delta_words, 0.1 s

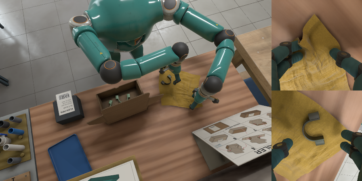R 194 812 401, 1 100 0, -57 1 82, 83, tips 0 -51 146, 12 49 147, -12 50 147. L 325 850 265, 0 100 0, -52 0 -86, 44, tips 0 31 144, 12 -29 145, -12 -32 145. Base. Camera 1646, 1 93 36, 100 -1 0

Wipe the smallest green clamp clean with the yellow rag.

R up 1 near 7 ccw 24 open 1t500500500i500500500m500500500 L right 2 down 13 near 1 tipaway 0 open 3t500503501i500499501m500500501 B500500500
